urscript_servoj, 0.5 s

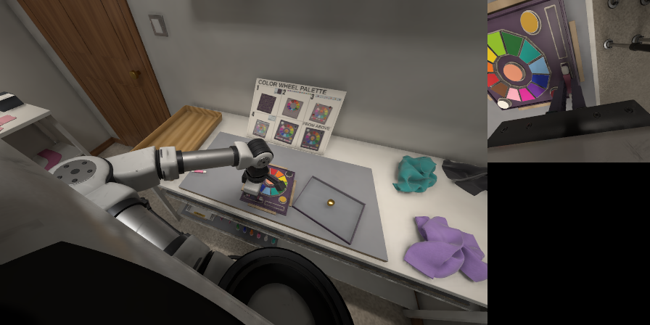R joints -94 100 96 137 88 78 41, 537 145 818, 0 1 -100, -99 -11 0, 11. Torso joints 572. Base. Camera 239 36 1361, 59 30 -75, 46 -89 0
servoj([-1.6336, 1.7487, 1.6784, 2.3894, 1.5321, 1.3700, 0.7155])
rq_move(230)
set_torso([0.572])
set_base([0.000, 0.000, 0.0000])

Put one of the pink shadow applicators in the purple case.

servoj([-1.6282, 1.7309, 1.7248, 2.3864, 1.5776, 1.3512, 0.7109])
rq_move(238)
